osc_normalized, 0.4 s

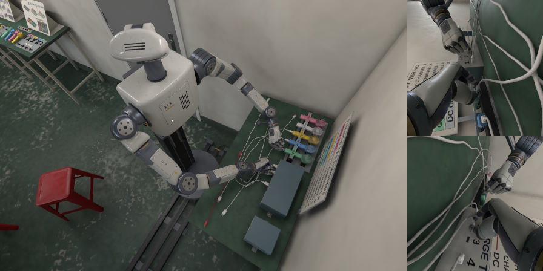R 548 197 50, 78 24 -58, -28 96 2, 2, tips 15 36 124, 16 60 125, 6 45 62, -10 43 56, -22 41 51. L 513 356 51, 78 9 -62, -23 96 -14, 1, tips 15 -35 123, 17 -56 125, 7 -46 63, -11 -44 56, -23 -42 50. Base. Camera 647 -280 1214, -41 30 -86, 73 68 -11

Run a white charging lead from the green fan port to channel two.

[0.000, 0.000, 0.000, 0.000, 0.000, 0.000, 1.00, 0.000, 0.000, 0.000, 0.000, 0.000, 0.000, 0.000, 0.000, 0.000, 0.000, 0.000, 0.000, 0.000, 0.000, 0.000, -0.017, -0.004, -0.003, 0.000, 0.000, 0.000, 1.00, 0.000, 0.000, 0.000, 0.004, -0.007, 0.006, 0.000, 0.000, 0.000, 0.000, 0.000, 0.000, 0.000, 0.000, 0.000, 0.000, 0.000, 0.000]
